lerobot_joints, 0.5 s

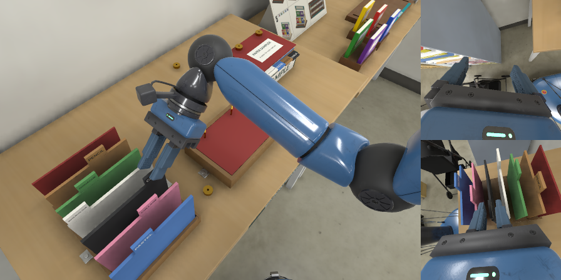R joints 11 13 94 46 -99 105, 545 -142 177, 19 69 -70, 96 -27 0, 24. L joints 17 -20 143 0 -83 128, 405 316 241, 62 19 -76, -40 -76 -51, 94. Torso joints 807. Base. Camera 342 40 611, 25 -54 -81, -90 -44 2
{"right_j1.pos": 10.8, "right_j2.pos": 12.8, "right_j3.pos": 94.1, "right_j4.pos": 46.4, "right_j5.pos": -98.6, "right_j6.pos": 105.4, "right_grip.pos": 25, "left_j1.pos": 17.0, "left_j2.pos": -20.1, "left_j3.pos": 143.4, "left_j4.pos": -0.3, "left_j5.pos": -83.2, "left_j6.pos": 127.6, "left_grip.pos": 100, "t1.pos": 807.4, "forward.pos": 0.0, "left.pos": 0.0, "turn_left.pos": 0.0}

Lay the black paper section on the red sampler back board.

{"right_j1.pos": 9.9, "right_j2.pos": 12.6, "right_j3.pos": 93.0, "right_j4.pos": 46.1, "right_j5.pos": -96.9, "right_j6.pos": 105.1, "right_grip.pos": 0, "left_j1.pos": 17.0, "left_j2.pos": -20.0, "left_j3.pos": 143.3, "left_j4.pos": -0.3, "left_j5.pos": -83.2, "left_j6.pos": 127.6, "left_grip.pos": 100, "t1.pos": 807.4, "forward.pos": 0.1, "left.pos": 0.0, "turn_left.pos": 0.0}
